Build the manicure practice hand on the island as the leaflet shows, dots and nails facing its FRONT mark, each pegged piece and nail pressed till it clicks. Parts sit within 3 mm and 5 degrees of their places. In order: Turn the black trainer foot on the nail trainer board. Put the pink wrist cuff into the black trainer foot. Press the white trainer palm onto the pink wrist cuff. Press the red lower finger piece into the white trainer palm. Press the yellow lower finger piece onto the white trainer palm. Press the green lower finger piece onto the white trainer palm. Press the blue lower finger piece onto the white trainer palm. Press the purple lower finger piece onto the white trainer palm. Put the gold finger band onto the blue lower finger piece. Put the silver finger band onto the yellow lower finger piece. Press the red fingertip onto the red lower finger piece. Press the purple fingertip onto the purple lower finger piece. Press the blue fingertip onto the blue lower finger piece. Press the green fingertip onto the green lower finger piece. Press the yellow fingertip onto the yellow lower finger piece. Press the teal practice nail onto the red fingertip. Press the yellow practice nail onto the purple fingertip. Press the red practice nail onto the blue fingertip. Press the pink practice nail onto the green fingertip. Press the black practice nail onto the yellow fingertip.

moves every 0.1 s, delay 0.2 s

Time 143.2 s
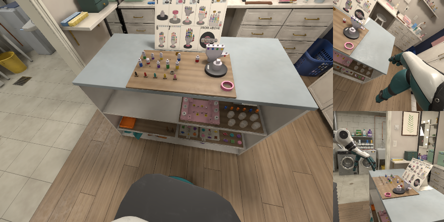C556 R609536296500600503529497596096t515488623i521606624m504606625r487607622l472604602e582478193 E517546

R496462491503500499500e499478486
R496464492503500499500e500478487
R496465492503500499500e500479487
R496467493502500499500e500479488
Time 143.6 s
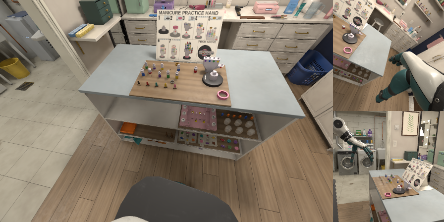C553 R610532297502600507530493595096t515488623i521606624m504606625r487607622l472604602e582479193 E517546

R496465492502500499500e500478487
R496465493502500499500e500478488
R496465493502500499500e501479488
R496465493502500499500e501479488
